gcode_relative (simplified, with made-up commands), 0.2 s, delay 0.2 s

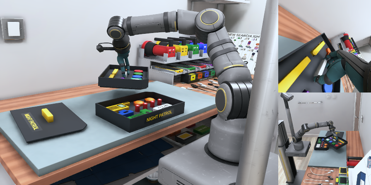R 553 -11 133, -12 -12 -99, 68 -73 1, 48, tips 14 9 105, 19 77 105, 3 61 105. Base. Camera -229 650 360, 69 -66 -29, -68 -73 4

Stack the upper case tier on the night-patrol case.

G91 G1 X-15.5 Y5.0 Z-0.4 A0.0 B0.0 C11.3 S33.1
